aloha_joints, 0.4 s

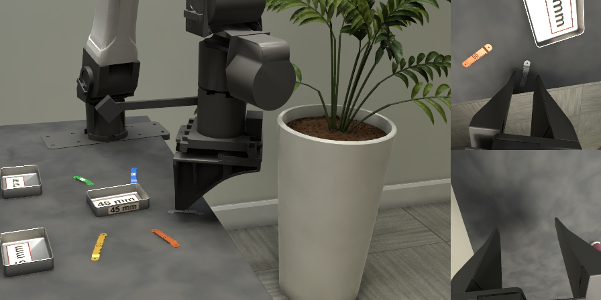R joints 0 25 75 81 87 -7, 397 -296 118, -1 4 -100, -12 99 5, 75. L joints -9 16 110 55 90 51, 359 312 23, 0 0 -100, -87 50 0, 27. Camera 1014 41 369, -83 42 -37, 43 90 4
[-0.155, 0.272, 1.913, 0.960, 1.571, 0.894, 0.36, 0.003, 0.439, 1.301, 1.414, 1.526, -0.115, 1.00]

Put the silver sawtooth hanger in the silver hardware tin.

[-0.161, 0.298, 1.927, 0.921, 1.567, 0.879, 0.32, 0.003, 0.439, 1.301, 1.414, 1.526, -0.115, 1.00]
